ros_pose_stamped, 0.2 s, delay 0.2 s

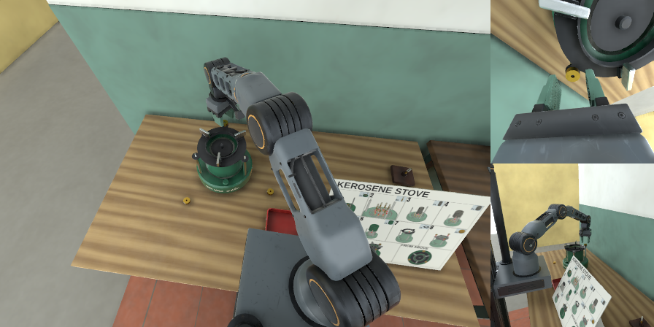R 559 344 213, -1 -1 -100, -84 54 0, 43. Base. Head 9 58. Camera 8 177 820, 52 8 -85, 16 -99 0
pose: {position: {x: 0.5591, y: 0.3443, z: 0.2134}, orientation: {x: 0.481, y: -0.877, z: 0.002, w: 0.004}}
gripper: {position: 0.0430}
base: {forward: 0.0000, left: 0.0000, turn_left: 0.000}
head: {pan: 0.160, tilt: 1.019}

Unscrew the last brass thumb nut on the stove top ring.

pose: {position: {x: 0.5590, y: 0.3452, z: 0.2061}, orientation: {x: 0.480, y: -0.877, z: 0.003, w: 0.002}}
base: {forward: 0.0001, left: 0.0000, turn_left: 0.000}
